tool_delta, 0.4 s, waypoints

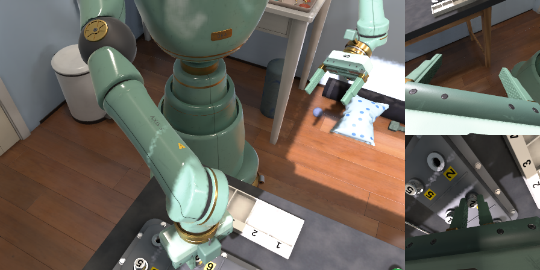R -10 613 258, -1 100 1, 83 0 56, 19. L 327 615 700, -60 49 -63, -51 37 77, 110. Camera 670, 0 74 67, 100 0 0

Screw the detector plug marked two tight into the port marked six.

R500499501500500500512 L500500500
